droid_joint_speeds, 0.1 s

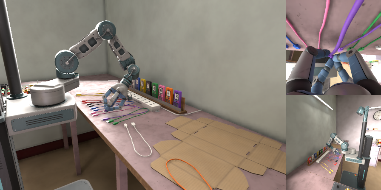R joints -44 53 46 110 42 65 81, 330 -37 46, -73 -17 -66, -30 -79 53, 16, tips 0 -25 157, 9 0 149, 0 10 153, -7 0 150. Torso joints 580. Base. Camera -41 -921 416, 54 79 -30, 83 -56 1

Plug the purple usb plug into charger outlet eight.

[-0.03, 0.02, 0.16, -0.04, -0.07, -0.08, 0.10, 0.99, 0.000, 0.000, 0.000, 0.000, 0.000, 0.000, 0.000, 0.000, 0.000, 0.000, 0.000, 0.000, 0.000, 0.000, 0.000, 0.00]
